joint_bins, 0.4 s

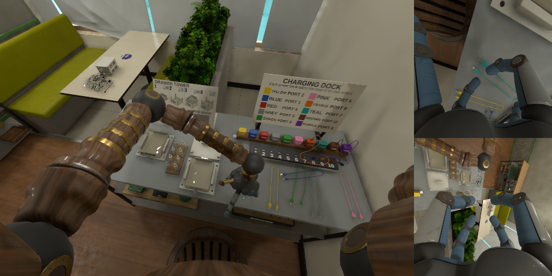R joints 48 101 -49 91 131 -91 17, 621 -127 810, 0 71 -71, 71 50 50, 56, tips 0 -38 179, 38 0 179, 0 38 179, -38 0 179. L joints -1 77 -117 107 68 -70 -8, 383 -170 63, 0 0 -100, 55 84 0, 24, tips 0 22 163, 144 0 160, 0 -22 163, -146 0 158. Torso joints 510. Base. Head 0 54. Camera 111 -4 885, 58 0 -81, 0 -100 0

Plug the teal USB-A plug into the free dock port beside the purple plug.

128 128 128 128 128 128 128 74 128 128 128 128 128 128 128 128 128 128 128 128 125 117 118 116 117 137 127 31 128 128 128 128 128 128 128 128 128 128 128 128 128 128 128 128 128 128
